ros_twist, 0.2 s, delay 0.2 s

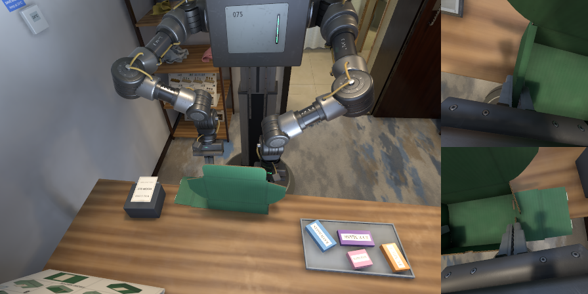R 499 -148 96, 46 5 -89, 8 -100 -2, 2. L 522 75 27, 26 0 -97, 1 -100 0, 9. Base. Camera 1038 55 817, -67 -18 -72, -16 98 -10

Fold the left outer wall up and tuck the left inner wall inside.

right_twist: {linear: {x: -0.060, y: -0.045, z: -0.004}, angular: {x: 0.15, y: -0.34, z: 0.61}}
right_gripper: {position: 0.000}
left_twist: {linear: {x: -0.002, y: 0.033, z: 0.000}, angular: {x: 0.00, y: 0.00, z: 0.00}}
left_gripper: {position: 0.004}
cmd_vel: {linear: {x: 0.000, y: 0.000}, angular: {z: 0.00}}
